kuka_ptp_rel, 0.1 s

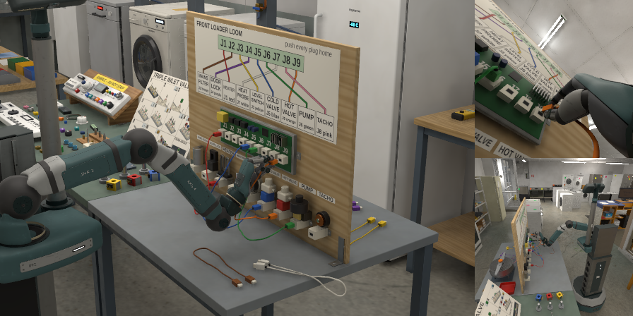R joints -75 70 75 -98 6, 238 738 254, 20 97 12, 5 -13 99, 1, tips 14 36 125, 17 58 126, 6 45 63. Torso joints 668. Base. Camera 1662 -769 995, -68 65 -33, 69 72 -1

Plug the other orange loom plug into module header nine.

PTP_REL {A1 0.30, A2 0.46, A3 -0.75, A4 0.24, A5 2.29}
GRIP(0.0)
